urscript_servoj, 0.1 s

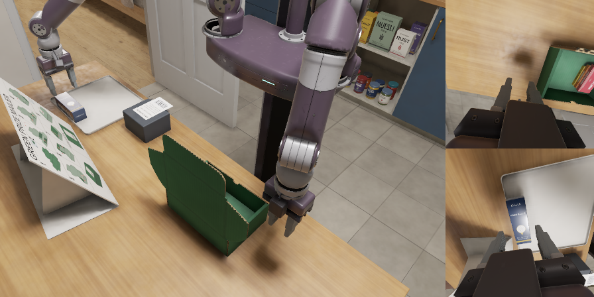R joints 42 69 8 52 0 51 51, 465 -553 930, -1 0 -100, -100 5 1, 64. L joints 22 35 25 97 0 22 -22, 418 330 956, 0 0 -100, -1 -100 0, 34. Torso joints 815. Base. Camera 864 532 1617, -55 -48 -68, -68 73 3
servoj([0.7329, 1.2065, 0.1329, 0.9084, -0.0046, 0.8970, 0.8897]) # right
rq_move(81) # right
servoj([0.3764, 0.6150, 0.4352, 1.6974, -0.0082, 0.3919, -0.3771]) # left
rq_move(163) # left
set_torso([0.815])
set_base([0.000, 0.000, 0.0000])

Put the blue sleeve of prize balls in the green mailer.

servoj([0.7335, 1.2466, 0.1338, 0.8836, -0.0049, 0.8824, 0.8893]) # right
rq_move(73) # right
servoj([0.3754, 0.6150, 0.4349, 1.6971, -0.0089, 0.3927, -0.3755]) # left
set_base([0.000, 0.000, 0.0001])
